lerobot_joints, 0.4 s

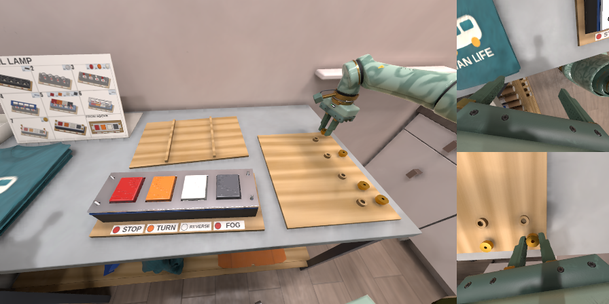R joints 120 59 -110 66 -112 101 -116, 600 -501 824, 0 0 -100, 100 -1 0, 24. L joints 92 86 -51 115 157 -145 47, 425 444 940, 0 0 -100, -66 -75 0, 110. Torso joints 157. Base. Head -14 46. Camera 233 -20 1188, 68 -17 -72, -25 -97 0
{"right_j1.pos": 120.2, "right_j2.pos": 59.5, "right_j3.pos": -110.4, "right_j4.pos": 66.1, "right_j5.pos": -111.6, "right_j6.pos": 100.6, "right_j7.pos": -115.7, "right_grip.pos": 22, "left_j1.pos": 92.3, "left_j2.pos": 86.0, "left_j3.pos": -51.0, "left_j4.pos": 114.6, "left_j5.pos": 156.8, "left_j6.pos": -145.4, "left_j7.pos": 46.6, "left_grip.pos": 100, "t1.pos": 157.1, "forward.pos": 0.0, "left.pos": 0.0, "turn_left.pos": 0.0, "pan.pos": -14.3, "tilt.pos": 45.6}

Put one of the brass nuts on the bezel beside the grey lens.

{"right_j1.pos": 131.2, "right_j2.pos": 61.2, "right_j3.pos": -110.8, "right_j4.pos": 79.6, "right_j5.pos": -116.0, "right_j6.pos": 112.2, "right_j7.pos": -109.6, "right_grip.pos": 14, "left_j1.pos": 92.3, "left_j2.pos": 86.0, "left_j3.pos": -51.0, "left_j4.pos": 114.6, "left_j5.pos": 156.8, "left_j6.pos": -145.3, "left_j7.pos": 46.5, "left_grip.pos": 100, "t1.pos": 157.1, "forward.pos": -0.1, "left.pos": -0.1, "turn_left.pos": 0.0, "pan.pos": -14.2, "tilt.pos": 45.6}
